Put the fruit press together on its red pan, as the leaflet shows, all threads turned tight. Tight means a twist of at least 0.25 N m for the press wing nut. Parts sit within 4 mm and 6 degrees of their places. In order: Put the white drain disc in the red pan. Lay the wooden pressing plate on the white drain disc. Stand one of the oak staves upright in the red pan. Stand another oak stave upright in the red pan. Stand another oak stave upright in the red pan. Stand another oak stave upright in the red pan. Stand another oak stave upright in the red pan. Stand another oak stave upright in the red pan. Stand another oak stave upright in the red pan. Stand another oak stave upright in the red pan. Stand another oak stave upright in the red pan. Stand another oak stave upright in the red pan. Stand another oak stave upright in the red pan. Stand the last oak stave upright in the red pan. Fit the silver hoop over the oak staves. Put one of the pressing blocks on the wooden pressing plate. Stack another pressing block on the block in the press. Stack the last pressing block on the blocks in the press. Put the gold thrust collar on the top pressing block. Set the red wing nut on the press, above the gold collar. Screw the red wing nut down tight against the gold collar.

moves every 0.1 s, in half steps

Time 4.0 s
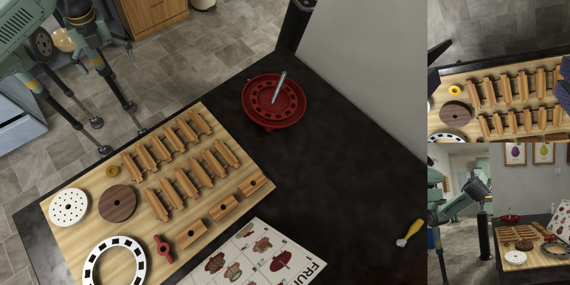C566 R426630369500600500589500545120e359597314

hold
B501501505
B505505519
B510510537
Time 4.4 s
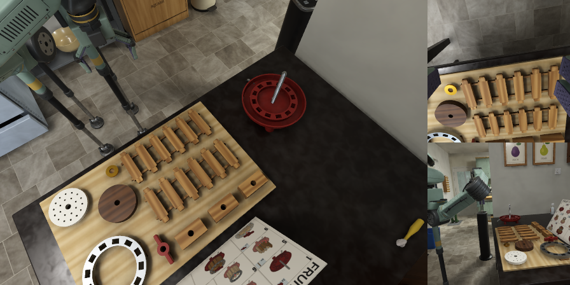C566 R429630371500600500588499548120e363597314

B514515552
B516517562
B516517563
B514515556
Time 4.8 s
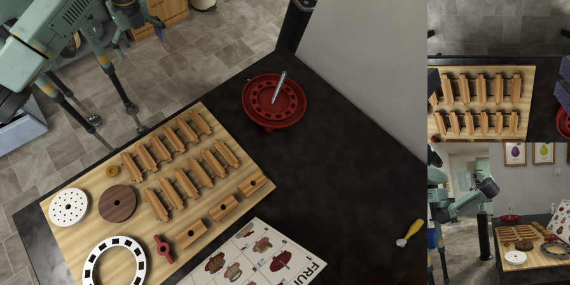C566 R448630385500600500580500560120e392597319

B511512545
B507507527
hold
hold
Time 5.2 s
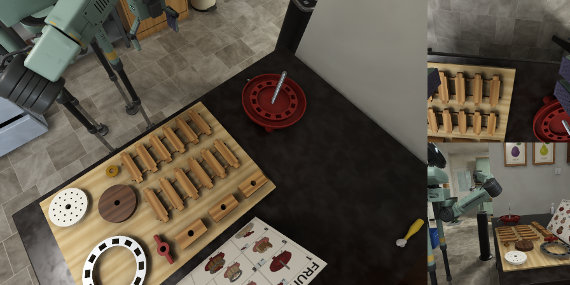C566 R457630394500600500574500567120e408597324

hold
hold
hold
R476514465499502498500
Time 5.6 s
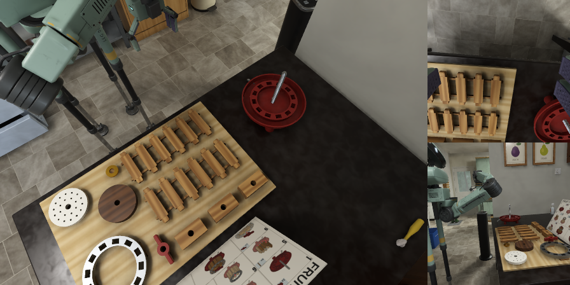C566 R457630394500600500574500567120e407597324

R450530429497504497500
R430540403495506497500e373540455
R426542396495506497500e336522470
R422544395493506496500e317514490
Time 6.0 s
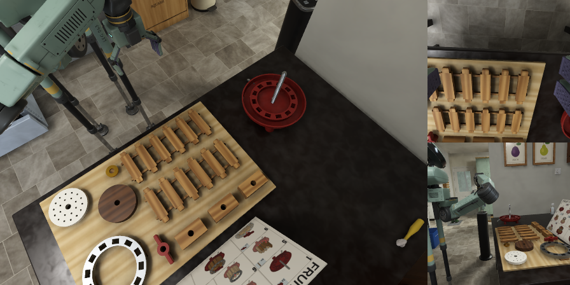C566 R443638375503600497577499564120e384604316

R422544393493506496500e314520508
R422544393493506496500e319522527
R426544396493506496500e329520546
R426544396493506496500e338514565
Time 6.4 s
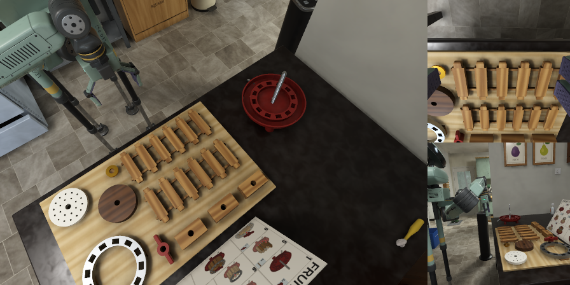C566 R427648353507599492579499561120e347609321

R422544393493506496500e355526574
R423542391493506496500e370526580
R424544394493506496500e397542572
R422544393492508498500
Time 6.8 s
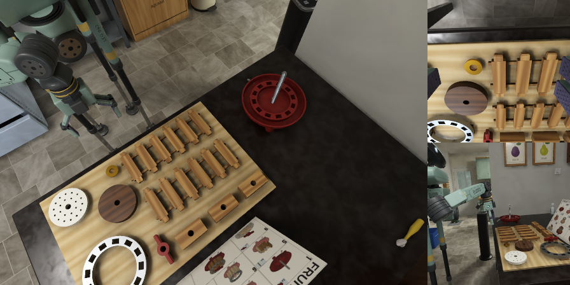C566 R411657332509599488582499558120e320616336

R424544394493508496500
R425544392491506496500
R423544391490506497500
R423544391490506497500
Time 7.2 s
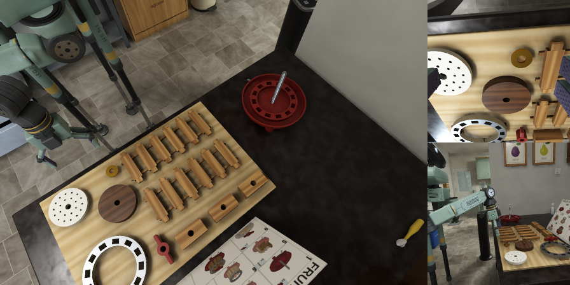C566 R396666310512598483584499554120e307631347

R426544394492506498500
R428548397492508498500
R434552404492508498500
R456558433
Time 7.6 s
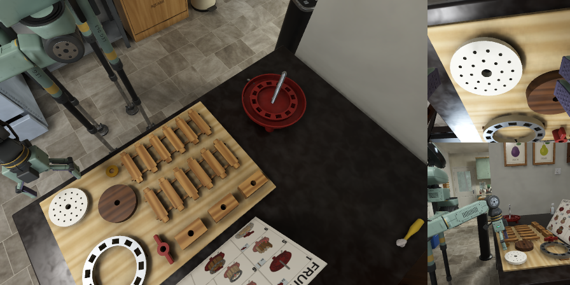C566 R381676290513597479587499550120e303640354

R478558465496502499500
R495540488
hold
hold
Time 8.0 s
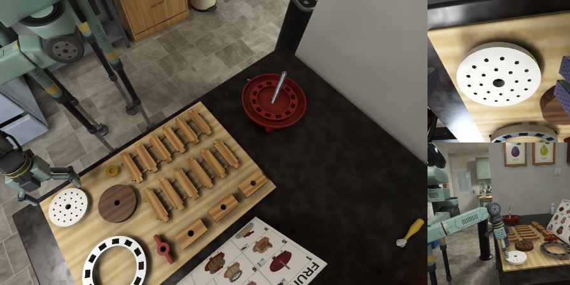C566 R380682288513597478587500550120e302645355

hold
R505518495
R508536492
R509548488
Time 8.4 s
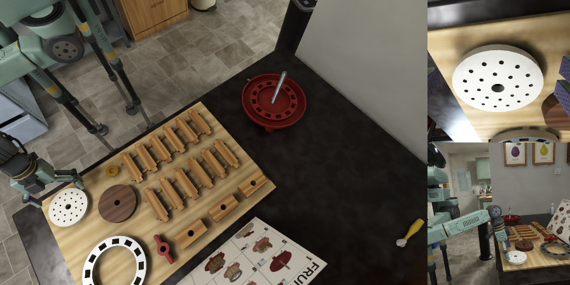C566 R381687287513597478587500550120e303646355

R510544486
R511532482
R511518482
R508508484
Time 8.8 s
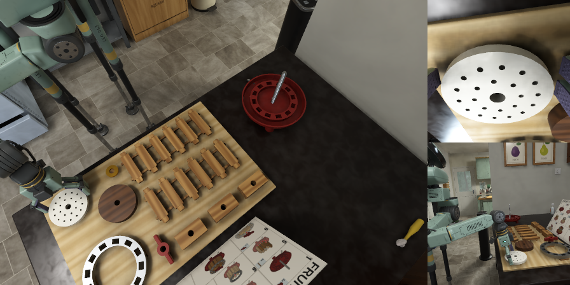C566 R383693283513597478587500550120e305649353

R507504489
hold
R501500498
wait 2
R500500500499500502460
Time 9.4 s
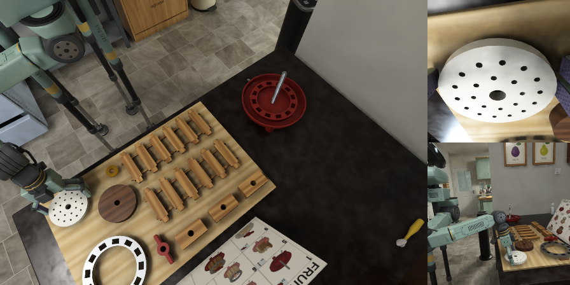C566 R383693282513597478587500550120e305649351

R500500500499500502460
R500500500500500500460
R500500500500500500460
R500500500500500500490
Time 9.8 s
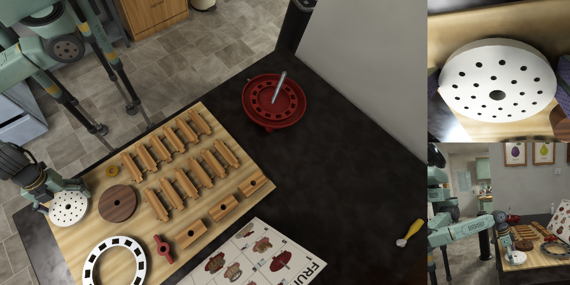C566 R383693282512597478587500550116e305649351

R500500500500500500490
R500500500500500500490
hold
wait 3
R501472502
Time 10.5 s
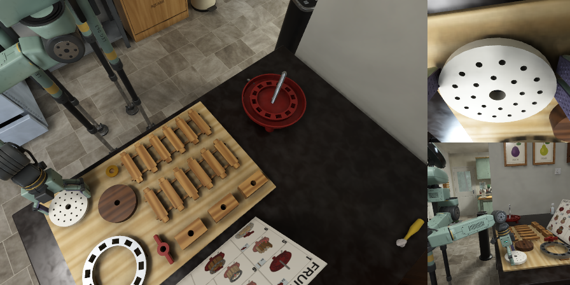C566 R383693282512597477587501550116e305649351

R511446507
R545434526500498500500
R583442546500496500500
R608450561500494500500e544474441
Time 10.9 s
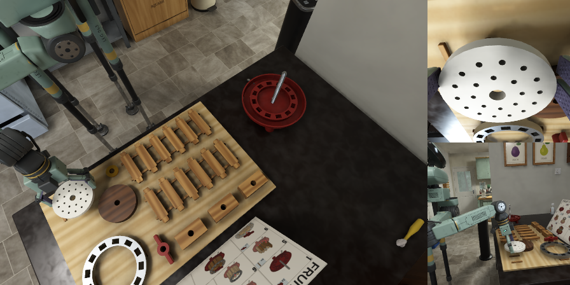C566 R395681289512597477586501551116e308642346

R613456565500494500500e556474434
R613462565501494498500e563468434
R617462566501492498500
R615462567501492498500
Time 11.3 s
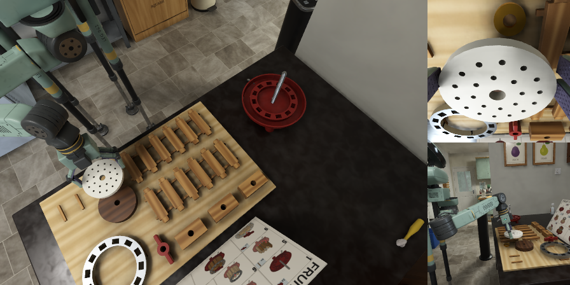C566 R418673302513597478583501555116e321635332

R613460565501494498500
R613460565500494500500
R615460565500494500500
R615460565501494498500
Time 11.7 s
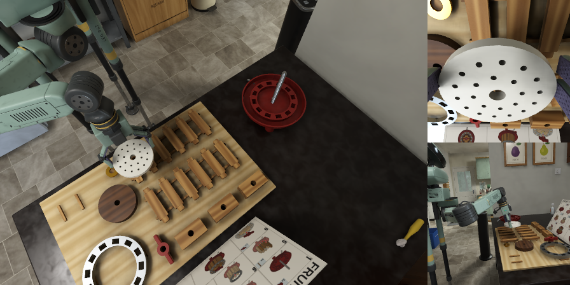C566 R441665315514597478581502558116e342625319

R615460565501494498500
R615460567501492498500e629464472
R613462567501492498500
R613462565501494498500
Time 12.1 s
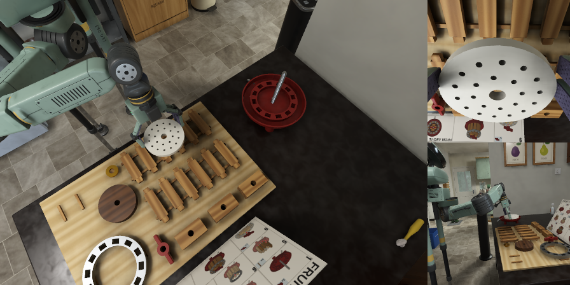C566 R465657329515597479578501562116e368617313

R617460566500494500500
R615460565500494500500
R617460566501492498500
R615462565
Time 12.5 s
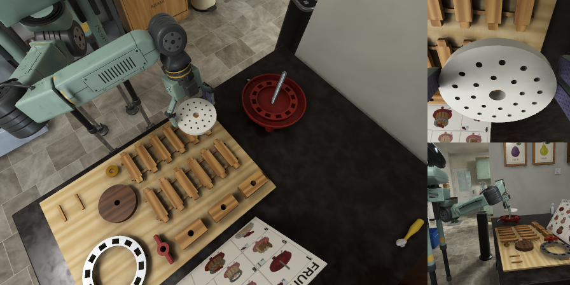C566 R489649342515597481576501565116e395608316

R615464565499494498500
R610470564499494498500
R608476561499492498500
R605484558499494498500
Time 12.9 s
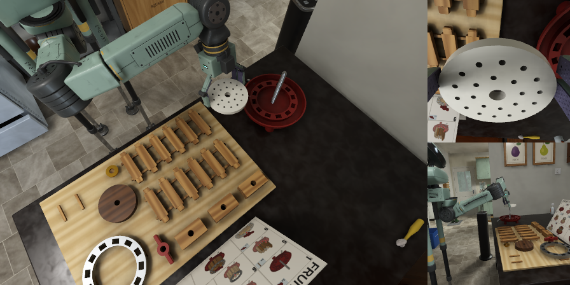C566 R511643355516597481573501568116e419603327

R599490555499494498500
R596496554
R592500551499496498500
R589504546499494498500
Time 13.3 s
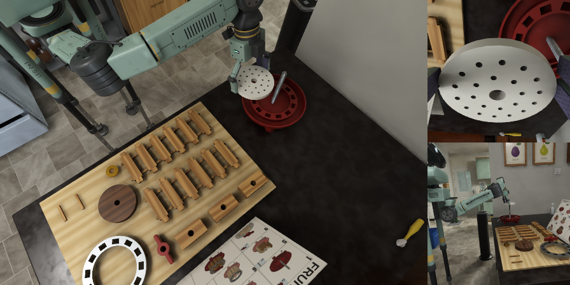C566 R531642366517597481571502570116e438603340

R587506545501494498500
R585510545501496498500
R585510545499496498500
R578508541499496498500
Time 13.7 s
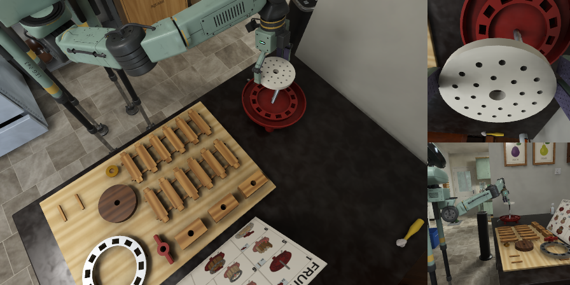C566 R548643376517597482569501573116e453605357

R570506535499496498500
R543506519
R517504505
hold
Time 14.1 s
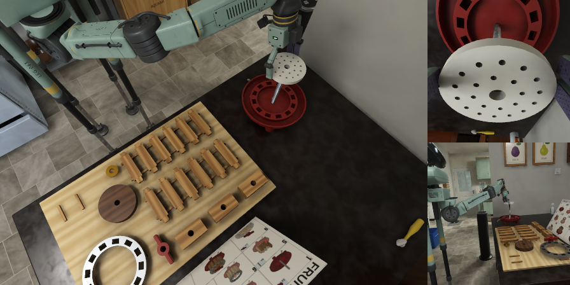C566 R556644380518597482568501574116e460607369

hold
hold
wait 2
R499500498
hold
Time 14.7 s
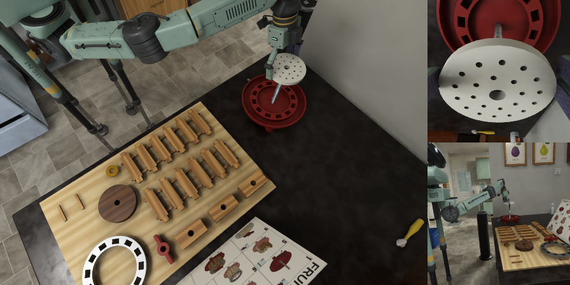C566 R555644380518597482568501574116e459607369

hold
hold
R500502500
R502504501
R502506501
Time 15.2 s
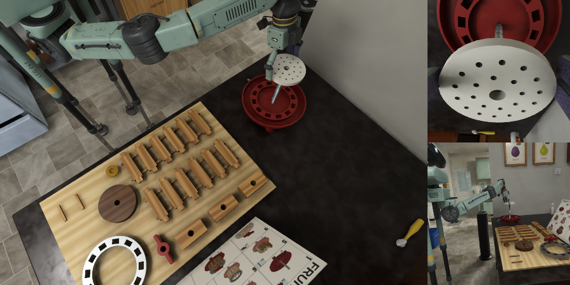C566 R555645380518597482568501573116e459608368

R499508502
R500512500
R500516500
R500522500
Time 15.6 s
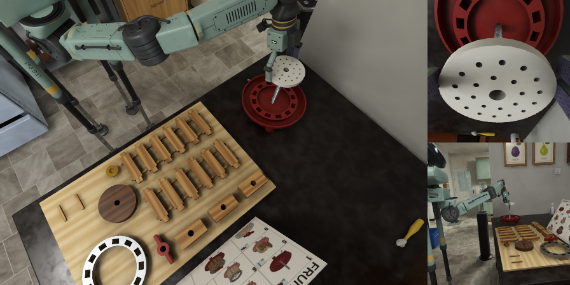C566 R556647380518597482568501573116e459609368

R500528500
R500538500499498498500
R500548500497498495500
R500564500494500492500
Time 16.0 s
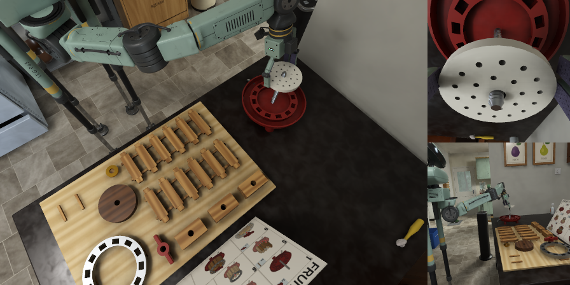C566 R556655380520596481567501574116e459612364

R500578500492500490500
R500586500492500492500
R501586498493500494500
R500572500e500538485
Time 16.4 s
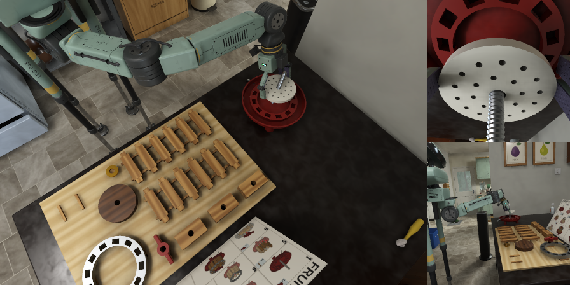C566 R556672380525594476568501574116e458618358

R498558499
R500540500
R500528500
R500514500
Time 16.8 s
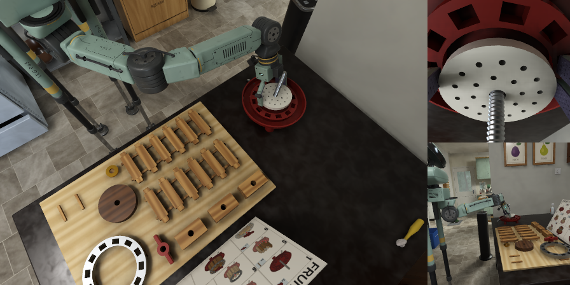C566 R556682380525593475568501574116e458624357

hold
hold
hold
R500502500498500499510
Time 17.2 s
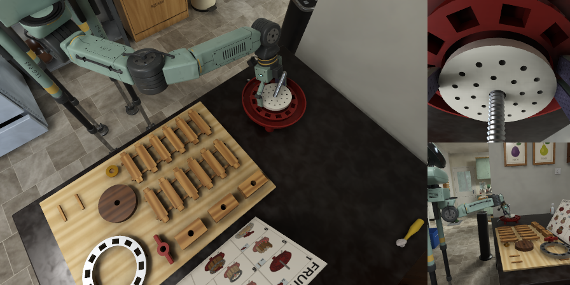C566 R556682380526594476567500574116e458624356

hold
hold
hold
hold
hold
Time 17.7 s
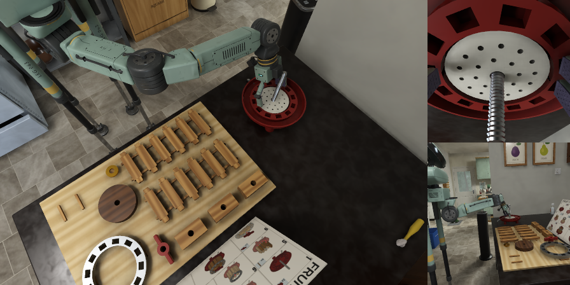C566 R556682380526593475567501574120e458624356

R487484511
R471468517
R447460499502506501500
R426466466502512501500
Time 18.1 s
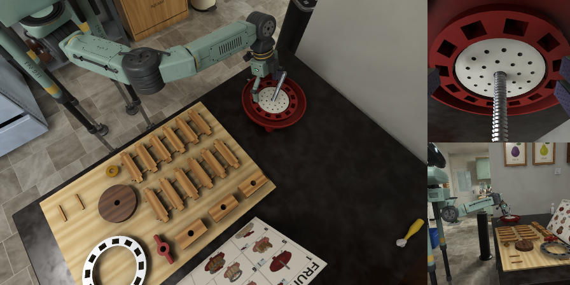C566 R550677381526593475568501573120e455620353

R406480439501518502500
R399492428501520502500
R392500422503520503500
R394500423503520503500
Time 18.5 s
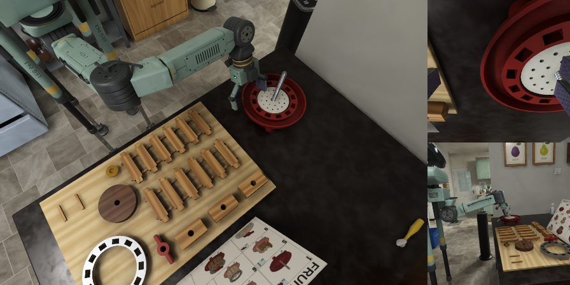C566 R530675368523593473577500564120e440615336

R394500421503520505500e410494431
R394500421501520504500e405496436
R393502420501522502500
R392500422503522503500
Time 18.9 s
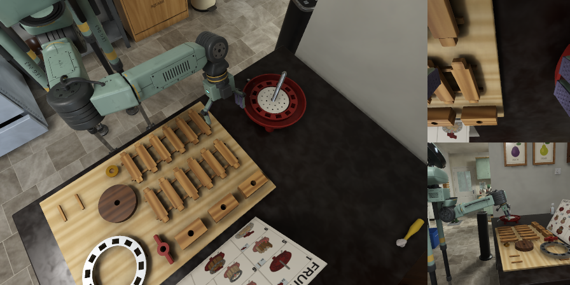C566 R508675352518594471585500552120e420614323

R396500423503520503500
R396500423503520503500
R394502421501520502500
R393500420501522502500
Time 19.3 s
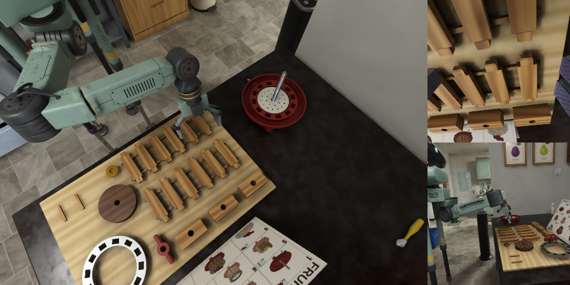C566 R487674337513595471592499540120e397613315

R392500422501522502500e384506484
R393500420503522503500
R394500421503520503500
R394500423501520502500
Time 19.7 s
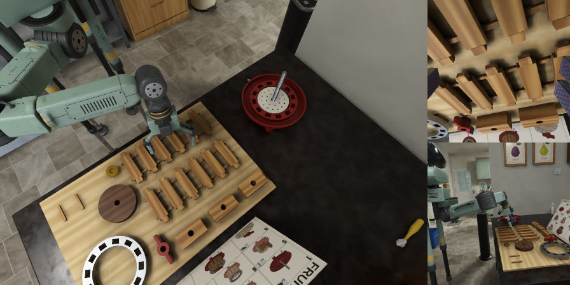C566 R465674321508595471596500527120e374614313

R392500422501520502500
R394500423502520501500
R396500423502520501500
R396502423502520501500
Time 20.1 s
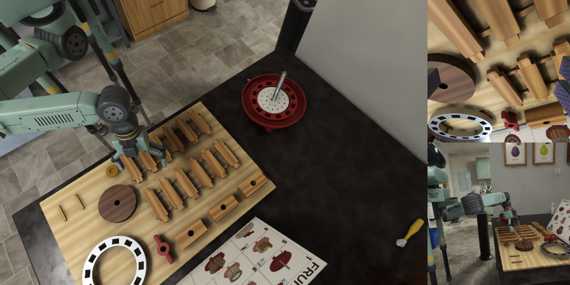C566 R444674306504596471599499513120e350615318

R398506424501520502500
R405514430501518502500e426520530
R437532455501512502500
R469546477500508500500
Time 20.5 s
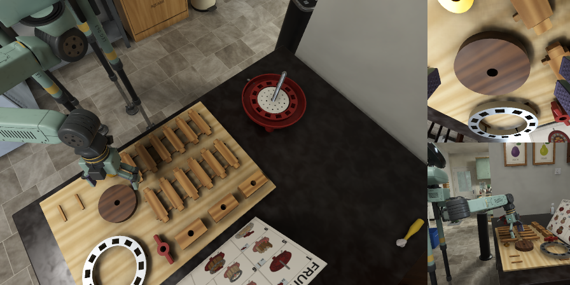C566 R426676293501596472600500502120e336619324

R493534494
hold
R500500500
hold
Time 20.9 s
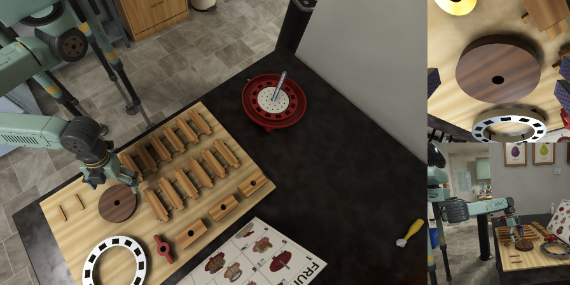C566 R424682291500596472600500500120e335621324

R500504500
R499518496
R500534494501498502500
R499548487
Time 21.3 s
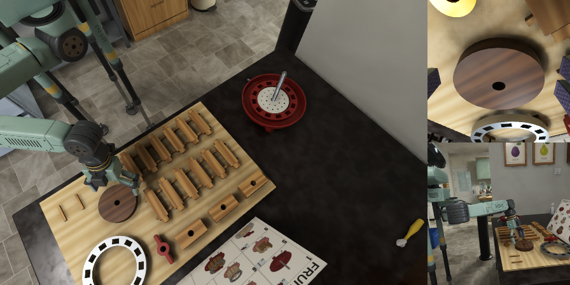C566 R424686290499596473600501500120e335622324

R500552485
R501538482
R499522479
R501508482
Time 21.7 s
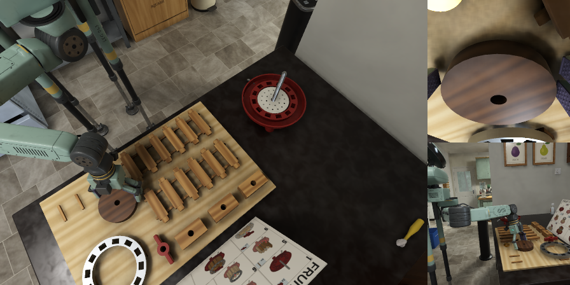C566 R424694286499596473600501500120e336626322

R501504488
R502500492
hold
hold
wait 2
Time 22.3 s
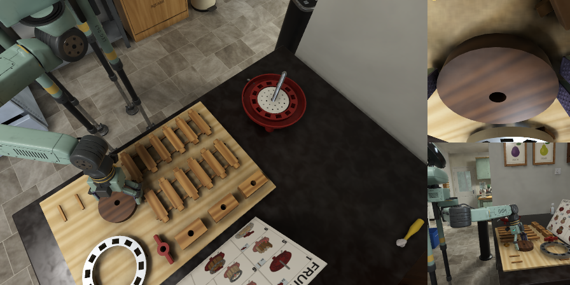C566 R424694285500596473600501500120e337627322

hold
R498500501
hold
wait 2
R500500500500500500460
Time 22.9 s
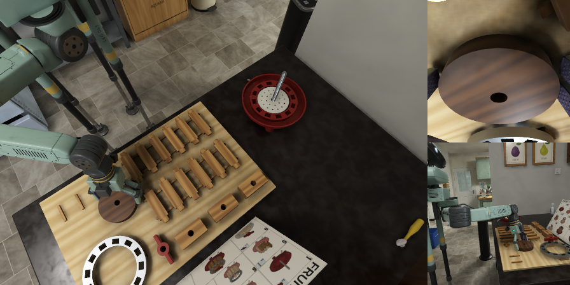C566 R424694285500596473600501500120e336626322

R500498500500500500460
R500500500500500500460
R500500500500500500490
R500500500500502500490
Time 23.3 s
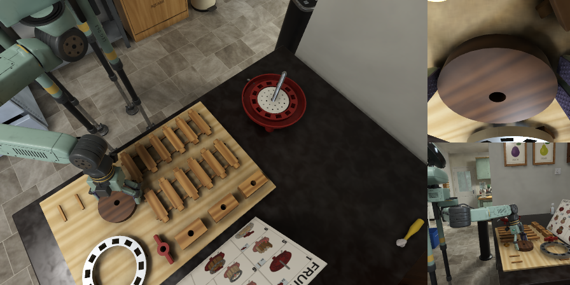C566 R424693285500596473600500501116e336626322

R500500500500502500490
hold
hold
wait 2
R502474501
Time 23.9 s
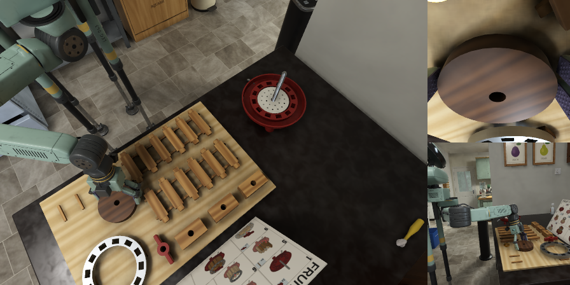C566 R424693286500596473600500500116e336626322

R509448506500498500500
R537434526500492500500
R567436551500486500500
R590442567499484502500e569474472
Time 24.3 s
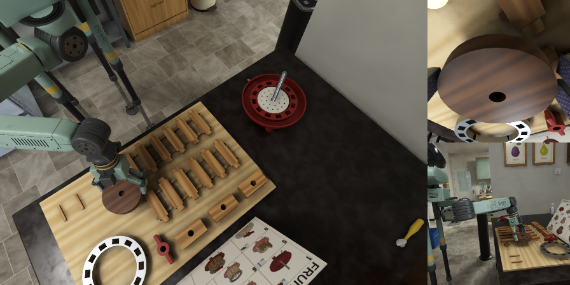C566 R433681292501596473600500506116e341620321

R597448571499482502500e580478471
R601452574500482500500e587474475
R601454574501482498500
R601452574501482498500
